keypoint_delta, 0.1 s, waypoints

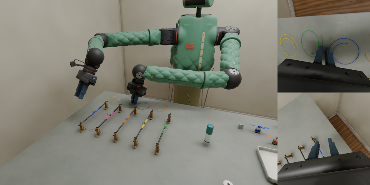R -304 353 697, -40 82 -41, -71 0 70, 30. L -41 489 864, -20 97 14, 78 24 -58, 11. Camera 1304, -1 44 90, 100 2 0

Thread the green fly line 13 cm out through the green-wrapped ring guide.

R500500499500501500500501500 L496508503504502499497500504
